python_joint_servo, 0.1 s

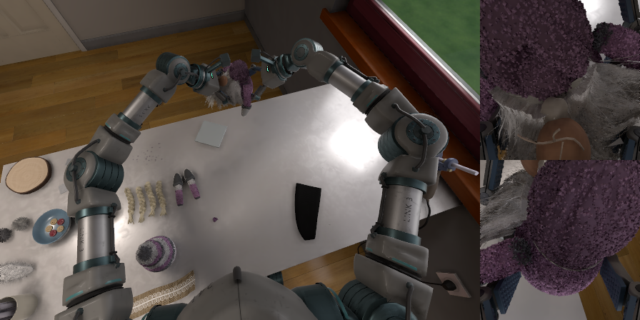R joints 118 31 -105 66 139 -54 110, 707 -88 173, 23 69 -69, 97 -8 24, 78. L joints 100 17 -71 64 -82 62 -46, 706 -38 169, 26 -67 -69, -96 -12 -25, 76. Torso joints 182. Base. Camera 194 -7 706, 42 -5 -90, -12 -99 0
right.servo_j([2.059, 0.545, -1.840, 1.148, 2.427, -0.944, 1.916])
right.gripper.move(0.078)
left.servo_j([1.749, 0.298, -1.244, 1.119, -1.427, 1.084, -0.798])
left.gripper.move(0.076)
torso.move(0.182)
base.move(0.000, 0.000, 0.000)

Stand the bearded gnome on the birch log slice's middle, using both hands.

right.servo_j([2.059, 0.543, -1.837, 1.150, 2.430, -0.941, 1.916])
right.gripper.move(0.058)
left.servo_j([1.749, 0.294, -1.244, 1.119, -1.427, 1.082, -0.798])
left.gripper.move(0.058)
base.move(0.000, 0.002, 0.002)
